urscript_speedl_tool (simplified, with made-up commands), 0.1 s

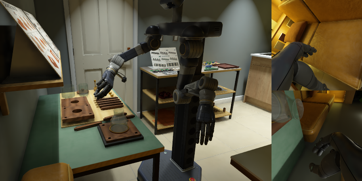R -200 337 940, -72 62 -31, 42 3 -91, 27, tips 15 26 124, 24 68 125, 6 68 125, -10 40 66, -21 39 60. L 290 461 761, 0 100 0, 32 0 95, 96, tips 15 12 123, 21 -106 124, 4 -106 125, -13 -107 122, -28 -104 102. Base. Camera 547, 0 32 95, 100 0 0

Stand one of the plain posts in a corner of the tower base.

right: speedl(in_tool([0.009, -0.057, 0.056, -0.06, 0.63, -0.07]), a=5)
right: rq_move(185)
right: set_thumb([0.000, 0.000, 0.000])
right: set_index([0.000, 0.000, 0.000])
right: set_middle([0.000, 0.000, 0.000])
right: set_ring([0.000, 0.000, 0.000])
right: set_little([0.000, 0.000, 0.000])
left: speedl(in_tool([0.000, 0.000, 0.000, 0.00, 0.00, 0.00]), a=5)
left: rq_move(0)
left: set_thumb([0.000, 0.000, 0.000])
left: set_index([0.000, 0.000, 0.000])
left: set_middle([0.000, 0.000, 0.000])
left: set_ring([0.000, 0.000, 0.000])
left: set_little([0.000, 0.000, 0.000])
set_base([0.000, 0.000, 0.00])
